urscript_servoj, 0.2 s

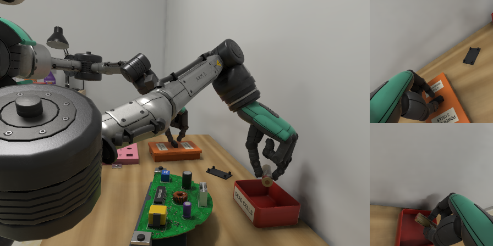R joints 88 26 -63 83 36 -97 71, 668 -133 880, -1 -1 -100, 89 -46 0, 5, tips 15 33 124, 16 61 125, 7 45 63, -10 43 56, -22 42 50. L joints 96 57 -82 123 49 -83 75, 538 166 856, 2 1 -100, -99 -14 -2, 0, tips 15 -39 124, 16 -64 125, 7 -45 63, -10 -43 56, -22 -41 51. Torso joints 150. Base. Camera 420 -532 1071, 20 95 -23, 98 -20 6
servoj([1.5332, 0.4530, -1.1013, 1.4500, 0.6234, -1.6953, 1.2306]) # right
rq_move(242) # right
set_thumb([0.015, 0.033, 0.124]) # right
set_index([0.016, 0.061, 0.125]) # right
set_middle([0.007, 0.045, 0.063]) # right
set_ring([-0.010, 0.043, 0.056]) # right
set_little([-0.022, 0.042, 0.050]) # right
servoj([1.6674, 0.9905, -1.4252, 2.1408, 0.8599, -1.4454, 1.3054]) # left
rq_move(254) # left
set_thumb([0.015, -0.039, 0.124]) # left
set_index([0.016, -0.064, 0.125]) # left
set_middle([0.007, -0.045, 0.063]) # left
set_ring([-0.010, -0.043, 0.056]) # left
set_little([-0.022, -0.041, 0.051]) # left
set_torso([0.150])
set_base([0.000, 0.000, 0.0000])

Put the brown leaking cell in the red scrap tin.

servoj([1.4693, 0.4527, -1.1233, 1.4411, 0.5806, -1.6330, 1.2576]) # right
rq_move(255) # right
set_thumb([0.017, 0.048, 0.119]) # right
set_index([0.018, 0.046, 0.120]) # right
set_ring([-0.010, 0.044, 0.055]) # right
servoj([1.7277, 0.9929, -1.3582, 2.1453, 0.9568, -1.5142, 1.2611]) # left
rq_move(234) # left
set_thumb([0.015, -0.031, 0.124]) # left
set_index([0.016, -0.069, 0.125]) # left
set_middle([0.007, -0.044, 0.066]) # left
set_ring([-0.010, -0.042, 0.058]) # left
set_little([-0.021, -0.041, 0.051]) # left
